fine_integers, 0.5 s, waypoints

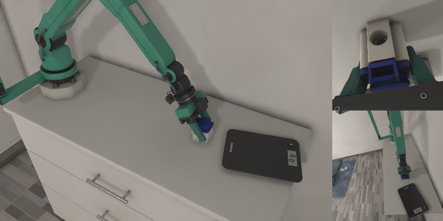R 617 17 33, 55 1 -84, -3 100 0, 52. Camera 877 -633 679, -41 66 -63, 85 52 -1
61724,1681,3269,-341,25639,106,5173

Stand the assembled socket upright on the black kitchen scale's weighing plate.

68481,2494,7547,-450,25657,144,4662
